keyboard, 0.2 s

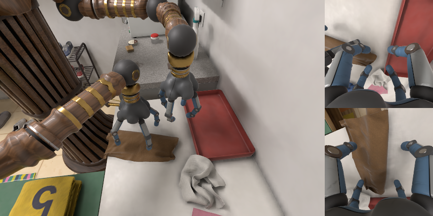R -133 547 365, -3 99 -14, 82 10 56, 164, tips 0 -92 179, 93 0 179, 0 92 179, -92 0 179. L 41 462 411, -1 100 0, 51 1 86, 74, tips 0 48 179, 46 0 179, 0 -46 179, -46 0 179. Base. Camera 1419, -4 74 68, 100 5 0

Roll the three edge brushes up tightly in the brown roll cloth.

R> a1 r5 s5 x1 L> d8 w2 e1 z25 thumb 0 6 0 index 5 0 0 middle 0 -6 0 ring -6 0 0
